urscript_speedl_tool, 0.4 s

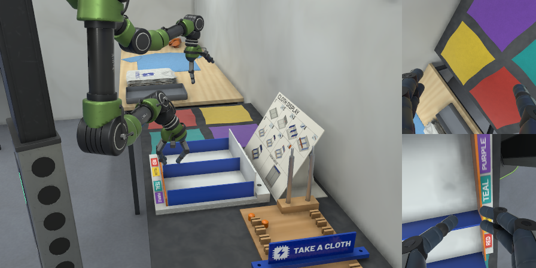R -121 669 1277, -13 98 13, -99 -11 -13, 31, tips 0 -25 145, 12 24 146, -12 23 146. L -6 501 1876, 34 87 37, -58 50 -64, 126, tips 0 75 145, 12 -74 147, -12 -74 147. Base. Camera 795, -1 41 91, 100 2 0

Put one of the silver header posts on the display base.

speedl(in_tool([0.096, -0.147, -0.132, 0.07, 0.14, 0.22]), a=5) # right
rq_move(191) # right
set_thumb([0.000, 0.000, 0.000]) # right
set_index([0.000, 0.000, 0.000]) # right
set_middle([0.000, 0.000, 0.000]) # right
speedl(in_tool([0.000, 0.000, 0.000, 0.00, 0.00, 0.00]), a=5) # left
rq_move(0) # left
set_thumb([0.000, 0.000, 0.000]) # left
set_index([0.000, 0.000, 0.000]) # left
set_middle([0.000, 0.000, 0.000]) # left
set_base([0.000, 0.000, 0.000])
